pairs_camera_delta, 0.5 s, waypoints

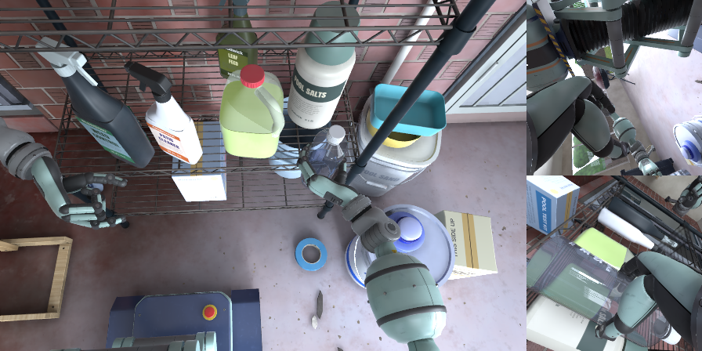R 138 -50 742, 3 -89 46, -100 -6 -5, 62, tips 16 3 125, 21 80 125, 5 80 125, -13 82 122. L -265 45 581, 90 5 43, -13 -91 39, 35, tips 15 -12 124, 15 -82 125, 6 -43 74, -10 -40 66. Camera 793, 4 -39 -92

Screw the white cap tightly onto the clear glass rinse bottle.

R: position x=+16 y=-73 z=+39 rotation rx=-0.1 ry=+0.2 rz=+0.4 grip=-14 thumb thumb_x=-2 thumb_y=+38 thumb_z=-4 index index_x=-1 index_y=-24 index_z=-5 middle middle_x=+0 middle_y=-11 middle_z=-2 ring ring_x=+0 ring_y=-8 ring_z=-1 | L: position x=+0 y=+0 z=+0 grip=-1 thumb thumb_x=+0 thumb_y=+1 thumb_z=+0 index index_x=+0 index_y=-1 index_z=+0 middle middle_x=+0 middle_y=+0 middle_z=-1 ring ring_x=+0 ring_y=-1 ring_z=+0
